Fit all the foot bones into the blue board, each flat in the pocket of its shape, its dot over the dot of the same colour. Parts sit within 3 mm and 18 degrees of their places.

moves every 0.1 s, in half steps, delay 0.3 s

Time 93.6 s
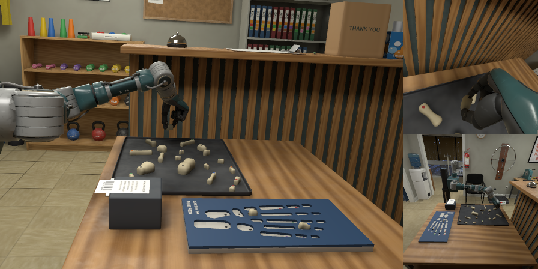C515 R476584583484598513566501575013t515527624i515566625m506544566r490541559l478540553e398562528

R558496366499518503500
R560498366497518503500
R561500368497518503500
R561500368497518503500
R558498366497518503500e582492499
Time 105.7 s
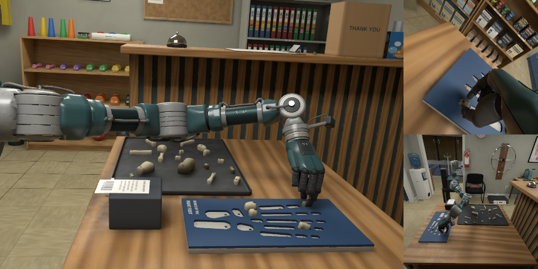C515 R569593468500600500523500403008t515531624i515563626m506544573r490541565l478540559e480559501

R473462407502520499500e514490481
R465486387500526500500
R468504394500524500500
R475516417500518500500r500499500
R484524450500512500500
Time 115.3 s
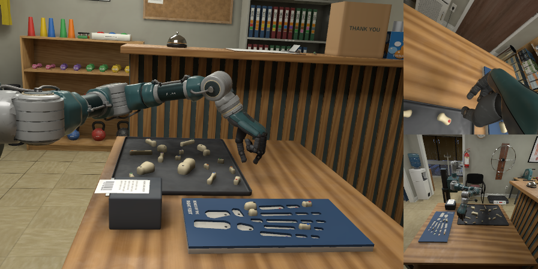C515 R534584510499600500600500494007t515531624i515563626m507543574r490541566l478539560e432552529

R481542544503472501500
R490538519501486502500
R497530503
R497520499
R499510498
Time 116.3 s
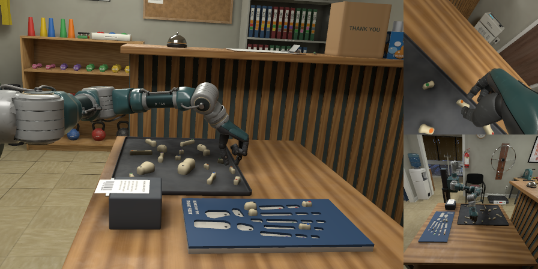C515 R527595528499600500595501532007t515531624i515563626m507543574r490541566l478539560e425555530

R502518499500508500500
R499518498t500503500i500495500
R497514497t500505500i501493500
R497510497t500505500i501493500
Rt500505500i501493500
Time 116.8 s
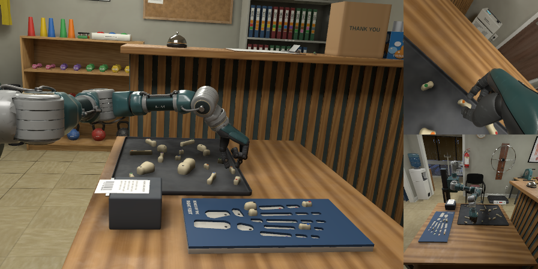C515 R528598528499600500596501527006t515531624i515562626m507543574r490541566l478539560e424558530

R499502498t500501500i500497499
Rt500505498i501493497m500500499r500500499l501501499
Rt500506498i501492497m500500497r500500497l501500497
Rt500507498i501492498l501500497
Rm500500497r500500497l500500497
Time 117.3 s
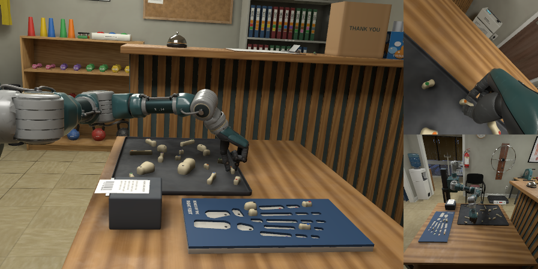C515 R528600528499600500596501527000t515535625i516556626m507544574r490541566l478539560e424559530

R498498496m500500497r500500497l500500498
R498492496
R498482496t501507498m500500497r500501498l500501498
R500466496499502498500
R502456488499506498500
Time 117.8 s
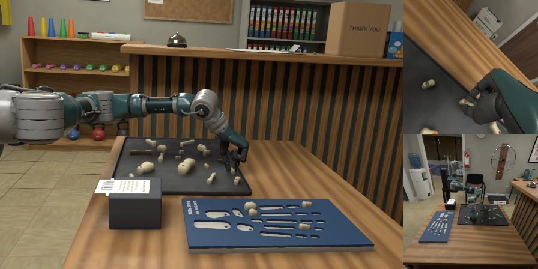C515 R528599528499600500596501527000t515535625i516556626m507544569r490540561l479539555e424558530

R512448471500520500500
R525446449500534500500
R538454422497552499500
R546468401496564500500
R554482389494574500500
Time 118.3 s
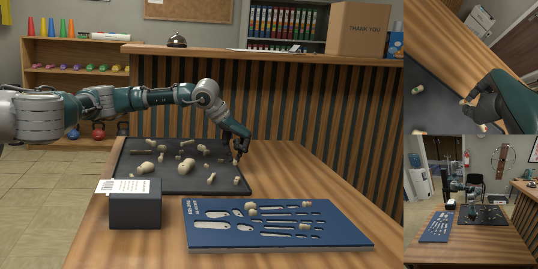C515 R531588522500600499599500514000t515535624i516556626m507544567r490541560l478540554e427554530

R559492385494578500500
R559498383494578500500
R559498383494578502500
R559498383495578504500
R559498383495578504500
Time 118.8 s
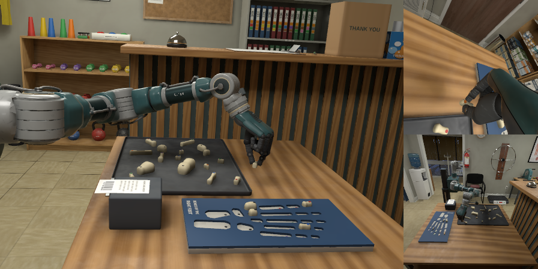C515 R545584495497600495587500451000t515535624i516556626m507544567r490541560l478540554e446557525

R555498385497576503500
R553500390497572503500
R543510409499558503500
R531524433499544503500
R517532463500526500500e539494452
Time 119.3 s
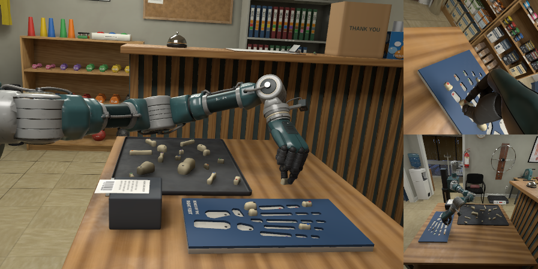C515 R560584465490599496536500407000t515535624i516556626m507544567r490541560l478540554e475557506

R508532482500512500500
R500528494
R497522497
R497512499
hold
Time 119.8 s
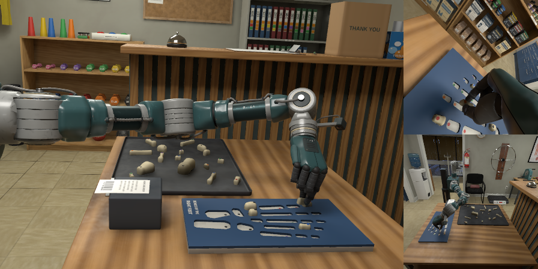C515 R565592456488599498515500401000t515535624i516556626m507544567r490541560l478540554e485556496

hold
hold
R497506499500502500500
R497512497500504500500
R497514497
R497512499
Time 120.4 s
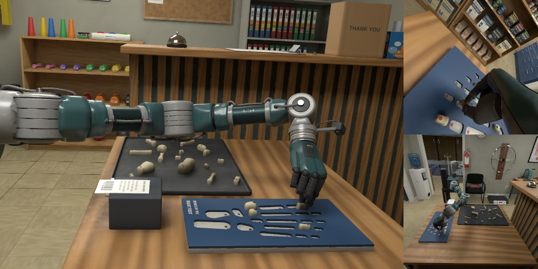C515 R565594456488599498514500401000t515535624i516556626m507544567r490541560l478540554e484557496

R500506500
R502502499501500497500t501505499i501494498r500500499
R497500497503500486500t500502500i500498500
R493502499505500474500t500499500i500501500r500500501
R491500499503500480500i500501500r500500501
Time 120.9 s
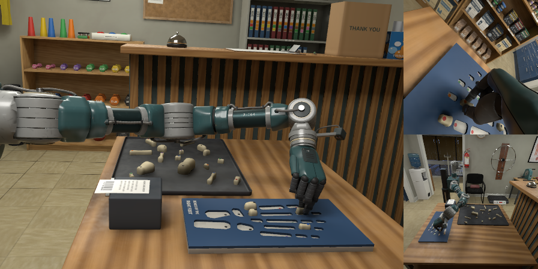C515 R565597456488599498513500401000t515535625i516556626m507544567r490541560l478540554e485558495

R495500498501500491500t501498500i500502500
Rt500498500i499505500
Rt500495500i499510500m500500501r500500501l500500501
Rt500495499i498514499m500500504r500500502l500500502
Rt500498499i498513498m500500505r500498503l500500503
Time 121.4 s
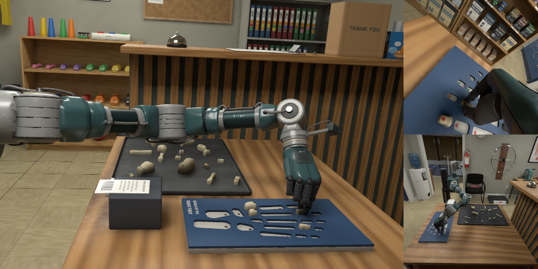C515 R565597456501600500513500401003t515532625i516556627m507544567r490541560l478540554e480561501

Rt500502500i499506497m499500505r500498503
Ri500498499m499500502r500499503
Ri500495500m500500502l500500502
Ri500495501
Rr500501501
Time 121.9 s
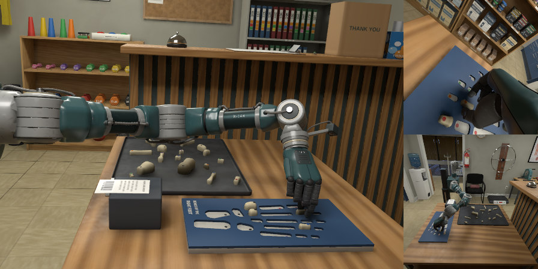C515 R565597456500600500513500401010t515530624i515567624m506543573r490539564l478540557e480561501

R499496498l501499501
R497488499i500499500
R497478499
R494466500500498500500
R490458508500492500500t500499500i500501500
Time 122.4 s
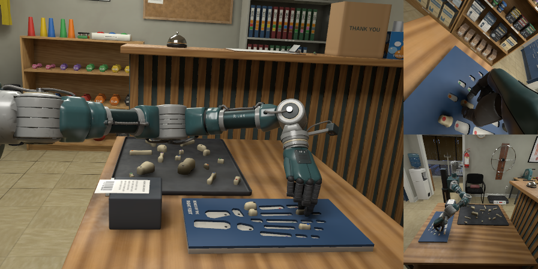C515 R565596456501600500513500401007t515531625i515562625m507543574r490540566l479539559e480560501

R475450529500480500500
R459450553500464500500e449484555
R438466581500444500500i500501500
R425486602500428500500
R417498614500420500500
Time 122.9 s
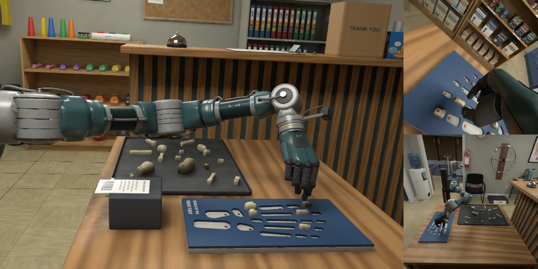C515 R559585464500600500532500405008t515530625i515563625m507544574r490540566l479539559e474557507

R417500614498420501500
R418500611498420501500
R422504605498424501500
R435518585500438500500
R453534560500456500500
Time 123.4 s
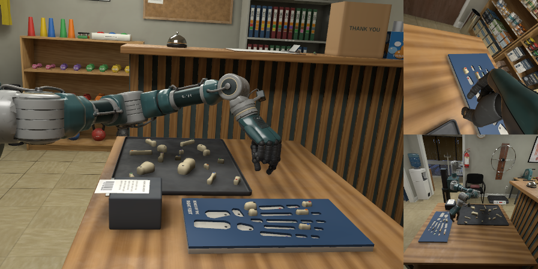C515 R540584491500600500582500443008t515530625i515564625m507544574r490540566l479539559e442557527

R473540535501474502500e465508505
R487536516501488502500
R496528502
R497520499
R497512497500500500500
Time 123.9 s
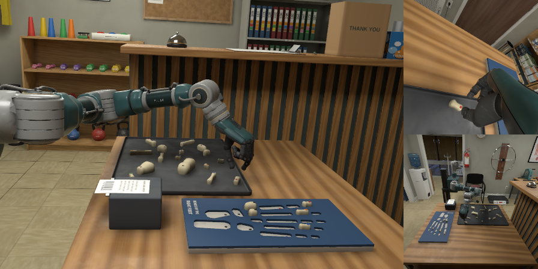C515 R529592506500600500597500476008t515530625i515564625m507544574r490540566l479539559e427558530

hold
R499498498
hold
R499500498
R501506497501506502500
R504512498501510502500
R502516499
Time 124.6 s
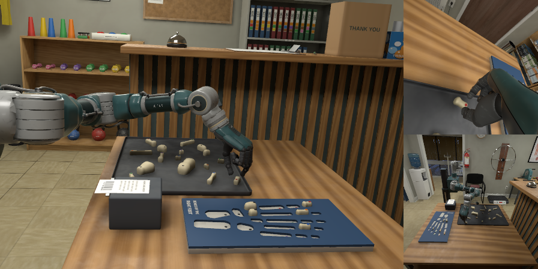C515 R529595506500600500597500476008t515530625i515564625m507544574r490540566l479539559e426560530

R499518498t500504500i500498500
R497516497t500506500i500496500
R498510496t500506500i500496500
Rt500506500i500496500
Rt500502499i500499500
